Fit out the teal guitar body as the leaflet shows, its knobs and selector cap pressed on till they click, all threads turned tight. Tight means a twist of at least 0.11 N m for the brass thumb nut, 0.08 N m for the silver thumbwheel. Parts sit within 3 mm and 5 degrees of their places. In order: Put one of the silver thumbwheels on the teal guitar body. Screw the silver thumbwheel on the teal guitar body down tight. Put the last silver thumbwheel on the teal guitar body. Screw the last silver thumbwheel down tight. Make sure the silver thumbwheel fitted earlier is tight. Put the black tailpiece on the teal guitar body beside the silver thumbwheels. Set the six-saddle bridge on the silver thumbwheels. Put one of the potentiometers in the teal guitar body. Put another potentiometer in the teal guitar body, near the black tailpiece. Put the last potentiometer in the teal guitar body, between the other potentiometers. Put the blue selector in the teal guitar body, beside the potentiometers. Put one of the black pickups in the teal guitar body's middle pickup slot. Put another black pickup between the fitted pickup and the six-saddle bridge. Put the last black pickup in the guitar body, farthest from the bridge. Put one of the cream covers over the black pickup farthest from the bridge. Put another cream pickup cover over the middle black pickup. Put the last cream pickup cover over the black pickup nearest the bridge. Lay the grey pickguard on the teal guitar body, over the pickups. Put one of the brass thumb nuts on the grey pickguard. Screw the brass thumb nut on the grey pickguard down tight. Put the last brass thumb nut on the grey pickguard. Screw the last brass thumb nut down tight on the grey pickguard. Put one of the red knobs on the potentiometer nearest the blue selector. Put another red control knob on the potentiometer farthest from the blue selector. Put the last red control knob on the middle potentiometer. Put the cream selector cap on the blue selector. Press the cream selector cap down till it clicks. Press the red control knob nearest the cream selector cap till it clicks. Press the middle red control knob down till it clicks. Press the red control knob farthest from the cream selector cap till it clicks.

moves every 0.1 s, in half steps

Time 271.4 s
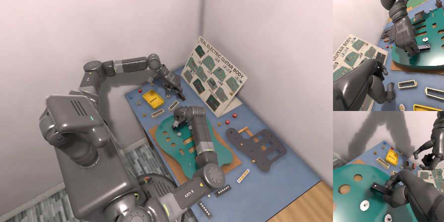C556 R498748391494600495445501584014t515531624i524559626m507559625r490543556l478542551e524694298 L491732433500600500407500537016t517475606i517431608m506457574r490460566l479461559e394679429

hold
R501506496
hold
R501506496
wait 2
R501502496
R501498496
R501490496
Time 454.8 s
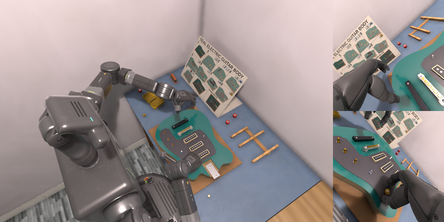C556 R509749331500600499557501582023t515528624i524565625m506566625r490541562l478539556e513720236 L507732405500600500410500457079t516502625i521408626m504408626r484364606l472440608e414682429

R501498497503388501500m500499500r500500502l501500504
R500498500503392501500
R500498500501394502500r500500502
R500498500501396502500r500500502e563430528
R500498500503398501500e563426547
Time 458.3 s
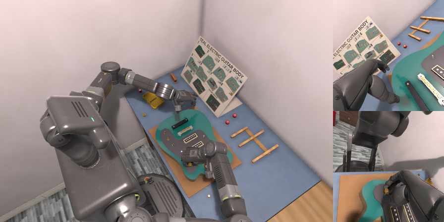C556 R509749331501600499404501529008t514534624i525557626m506557625r491540561l479539555e540689252 L508732405500600500410500457079t516502625i521408626m504408626r484364606l472440608e414682429

R499498498503604501500t503514496i498492497m500494497l500500498
R499498498502600499500t504516495i497491497m500493497r500501497l500501498
R497498499500598500500i497491497l500501498e467536435
R496498499501598502500e440578444
R497500499500600500500m500494497r499501499l500501499e423598457
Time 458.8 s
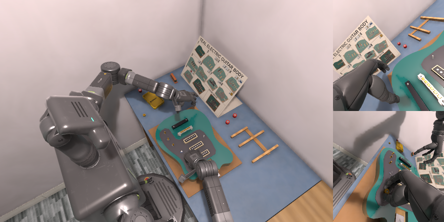C556 R509749331500600500458500591008t514534624i524558626m506556625r491541557l479540552e532697232 L508732405500600500410500457079t516502625i521408626m504408626r484364606l472440608e414682429

R497500499500604500500
R497500499499608498500
R497500499499610498500r500501499l500501499
R500500500500610500500
R500500500498610501500
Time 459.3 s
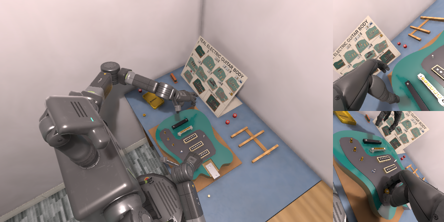C556 R509749331500600501560500580008t514534624i523558626m506557625r490542556l478542551e513719235 L508732405500600500410500457079t516502625i521408626m504408626r484364606l472440608e414682429

R499498498497596499500
R497498499497576499500
R497500499497548499500
R499500498498520501500
hold
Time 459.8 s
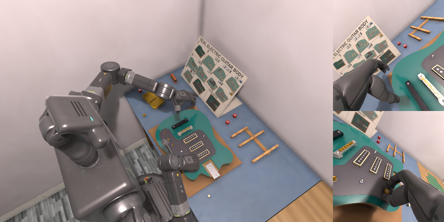C556 R509749331500600501594500534008t515534624i523558626m506557625r490542556l478542551e501730249 L507732405500600500410500457079t516502625i521408626m504408626r484364606l472440608e414682429

hold
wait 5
R500500500t502511496i499493497m500496498
Rt500503499i500498499m500499499
R499500498500498500500t500499500i500501500m500501500
R499500498500496500500t500499500i500502500m500502500
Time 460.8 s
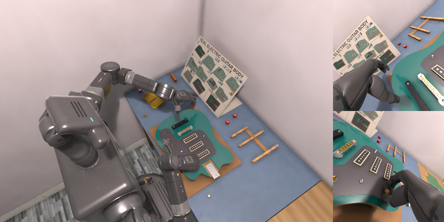C556 R509749331500600500594500535011t514533624i524559626m506558625r490542556l478542551e501730249 L507732405500600500410500457079t516502625i521408626m504408626r484364606l472440608e414682429

R499500498500492500500t500498500i499502500m500502500
R499500498500486500500t500498500i499503500m500502500
R501500497500468500500t501494500i500508500m500506500r500499502l500499501
R501500497500448500500t501494500i500508500m500507500r500499504l500498504
R501500497500424500500t501494500i501507500m500506500l501497504e560452437
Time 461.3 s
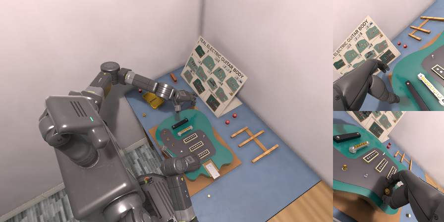C556 R509749331500600500578500562023t515527624i523566625m506565625r490541559l478540553e506726243 L507732405500600500410500457079t516502625i521408626m504408626r484364606l472440608e414682429

R501500497500404500500m500502500r500499507l501499505
R501500497501392502500r500499505
R499500498501392502500t500503500r500499505l500500504
R500500500501394502500t500511498i499496499m500497499r500500501l500500502
R500500500501400502500t501517496i499492498m500494498r500500497l500500498
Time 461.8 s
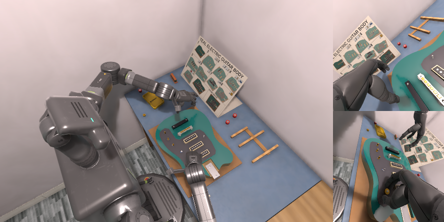C556 R509749331501600499494501600020t515531623i523566625m506564624r490540565l478539558e524707230 L508732405500600500410500457079t516502625i521408626m504408626r484364606l472440608e414682429

R500498500501402502500t501516495i499492498m500493497r500500497l501501497e557432520
R500498500501402502500t501512497i500494499r500500497
R501496504503398501500t500509498m500497500r500500497l501501498
R499496504501394502500t499506499m500498500l500500498
R497496503500390500500t498504499i500499500m500499500r500500497l500500498
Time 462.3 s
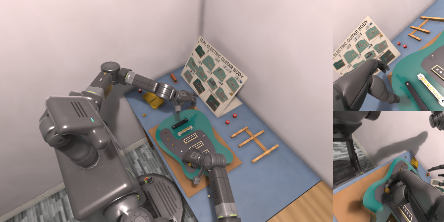C556 R510749331500600500416500554010t517536623i523561624m506561624r490540560l479540554e535696242 L508732404500600500410500457079t516502625i521408626m504408626r484364606l472440608e414682429

R497498503500390500500t498501499i499500500m500501500r500501497l500500498
R497498503500390500500t498500500i500501501l500501498
R496498501500388500500t497499500i500502501m500502501r499502499l500501499e507480607
R496498499498388501500t498498501r499501501l500500501
R495498497497390499500t499500500m500500501r500500502l500499502e495474598
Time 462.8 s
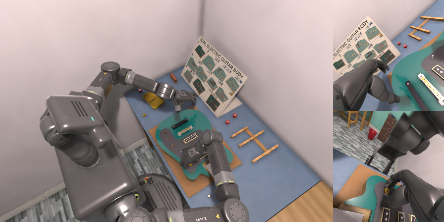C556 R510749331500600501406500467015t515533623i523563625m506562624r490542558l478541552e538692267 L508732405500600500410500457079t516502625i521408626m504408626r484364606l472440608e414682429

R497498497497404499500r500499503l501499503e496468581
R499498496499424498500t500499500m500500501r500499503l501499503e499464563
R499498496500452500500t500495500i500502500m500503500l500500502
R499498496500480500500t500495501m500503500r500500502l500500502
Rr500500502l500500502
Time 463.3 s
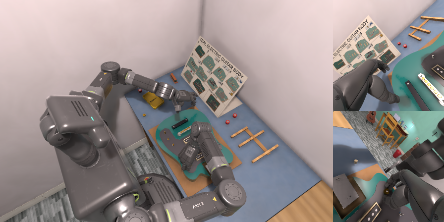C556 R509749331500600500439500420021t515529624i523565625m506564625r490541562l478540556e537686280 L507732405500600500410500457079t516502625i521408626m504408626r484364606l472440608e414682429

Rt500499500r500500502
Rt500501500r500499504l501499503
Rt500506500i500496500m500496500
Rt500505500r500500502
R499500498500502500500t500505500i500496500m500496500
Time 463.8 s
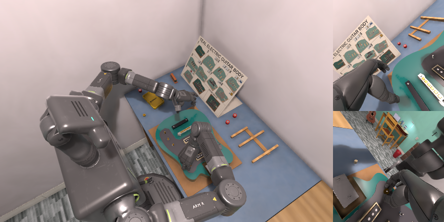C556 R509749331500600500439500421016t515531624i523562625m506562625r490540566l479539560e537686281 L508732405500600500410500457079t516502625i521408626m504408626r484364606l472440608e414682429

R499500498500504500500t500505500i500496500m500495500
R499500496500508500500t500499500i500496500
R499500496500514500500t500499500i500501500m500495500
R499500498500528500500t501506498i500498499m500499499
R501500497500544500500t502514496i499496498m500497498r500500497l500500498
